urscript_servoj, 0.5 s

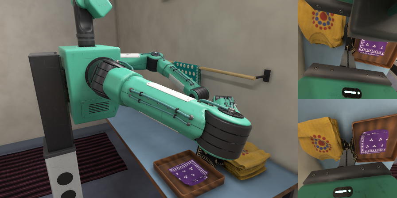R joints 62 69 -77 114 75 -71 -45, 519 -347 158, 13 12 -98, -99 0 -13, 2. L joints 90 -16 -110 72 88 -63 -1, 522 -252 159, 14 -12 -98, -99 1 -14, 2. Torso joints 736. Base. Camera -109 -902 637, 43 85 -31, 89 -46 -3
servoj([1.0831, 1.2010, -1.3500, 1.9918, 1.3034, -1.2423, -0.7822]) # right
rq_move(250) # right
servoj([1.5658, -0.2755, -1.9272, 1.2551, 1.5325, -1.1060, -0.0154]) # left
rq_move(250) # left
set_torso([0.736])
set_base([0.000, 0.000, 0.0000])

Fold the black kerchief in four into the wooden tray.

servoj([1.0113, 1.3107, -1.3683, 2.1560, 1.1500, -1.1209, -0.6820]) # right
rq_move(255) # right
servoj([1.6012, -0.2927, -1.9768, 1.4213, 1.3794, -1.0852, 0.2213]) # left
rq_move(255) # left
set_torso([0.734])
